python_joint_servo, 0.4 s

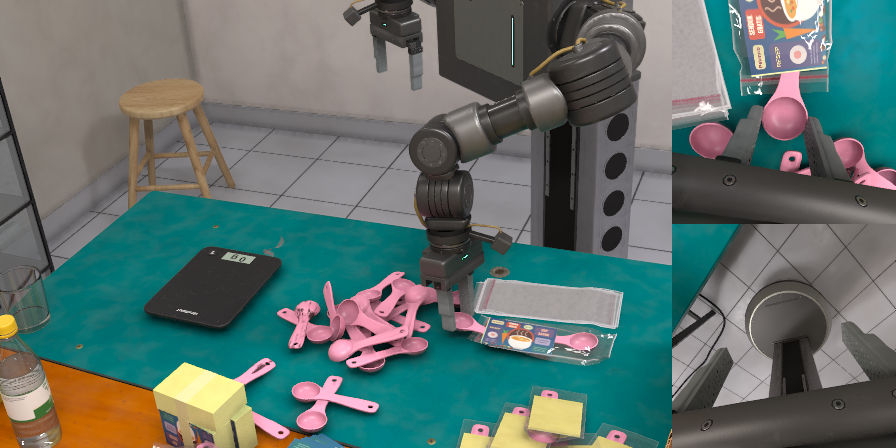R joints 128 8 -86 131 -70 34 -140, 314 -45 242, 0 0 -100, 0 -100 0, 110. L joints 109 45 -127 100 -71 2 73, 522 417 30, 3 15 -99, 93 36 8, 43. Torso joints 595. Camera 1261 1470 962, -39 -77 -50, -86 50 -9
right.servo_j([2.234, 0.147, -1.500, 2.288, -1.214, 0.587, -2.439])
right.gripper.move(0.110)
left.servo_j([1.898, 0.788, -2.214, 1.742, -1.233, 0.041, 1.279])
left.gripper.move(0.043)
torso.move(0.595)

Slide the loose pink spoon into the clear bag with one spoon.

right.servo_j([2.234, 0.148, -1.500, 2.287, -1.214, 0.588, -2.440])
left.servo_j([1.907, 0.822, -2.217, 1.754, -1.235, 0.025, 1.284])
left.gripper.move(0.041)
